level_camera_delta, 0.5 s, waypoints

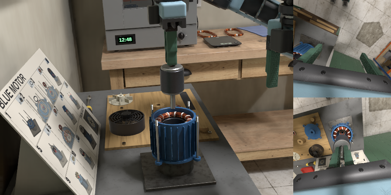R 42 196 728, 0 100 1, 10 1 -100, 12. L 247 228 578, 0 100 0, 29 0 -96, 110. Base. Camera 479, -2 36 93, 100 6 0

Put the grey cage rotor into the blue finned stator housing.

R501580500500500500488 L501500500 B500500500
